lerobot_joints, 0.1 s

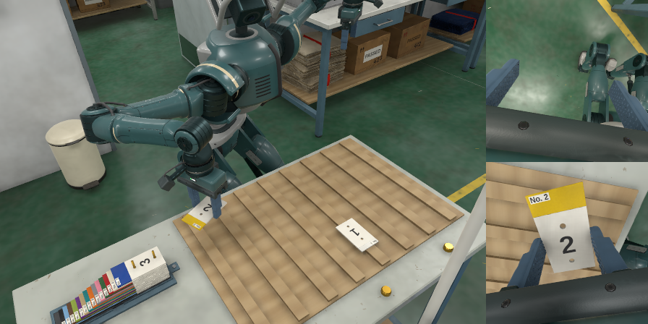R joints 79 122 -65 121 -77 100 -82, 202 -515 925, 0 0 -100, -99 12 0, 55. L joints 171 83 -133 125 -61 115 -135, 273 360 1014, 0 1 -100, 1 -100 -1, 110. Torso joints 262. Base. Camera 609 -1002 1570, -40 66 -63, 88 48 -6
{"right_j1.pos": 79.2, "right_j2.pos": 121.7, "right_j3.pos": -65.0, "right_j4.pos": 120.5, "right_j5.pos": -77.0, "right_j6.pos": 100.5, "right_j7.pos": -81.7, "right_grip.pos": 50, "left_j1.pos": 170.7, "left_j2.pos": 83.3, "left_j3.pos": -133.3, "left_j4.pos": 125.2, "left_j5.pos": -61.3, "left_j6.pos": 115.3, "left_j7.pos": -134.5, "left_grip.pos": 100, "t1.pos": 262.3, "forward.pos": 0.0, "left.pos": 0.0, "turn_left.pos": 0.0}

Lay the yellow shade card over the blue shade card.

{"right_j1.pos": 78.4, "right_j2.pos": 125.0, "right_j3.pos": -67.4, "right_j4.pos": 111.0, "right_j5.pos": -79.7, "right_j6.pos": 99.8, "right_j7.pos": -86.9, "right_grip.pos": 41, "left_j1.pos": 170.7, "left_j2.pos": 83.3, "left_j3.pos": -133.3, "left_j4.pos": 125.2, "left_j5.pos": -61.3, "left_j6.pos": 115.3, "left_j7.pos": -134.6, "left_grip.pos": 100, "t1.pos": 262.3, "forward.pos": 0.0, "left.pos": 0.0, "turn_left.pos": 0.0}
